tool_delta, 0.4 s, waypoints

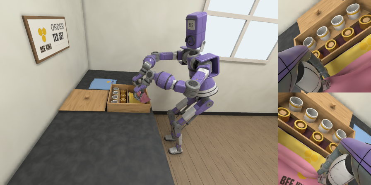R 36 552 1077, 17 98 1, -98 17 -10, 0, tips 15 37 124, 22 49 125, 4 46 125, -13 47 122. L 54 553 895, 17 98 1, 98 -17 10, 0, tips 16 -42 122, 21 -56 125, 4 -54 124, -13 -52 122. Base. Camera 648, 5 49 87, 100 -10 0

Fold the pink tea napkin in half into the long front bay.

R500536524511500500500t501516494i498490496m501496498r500500500 L500464524489500500500t501491497i499509497m500501499
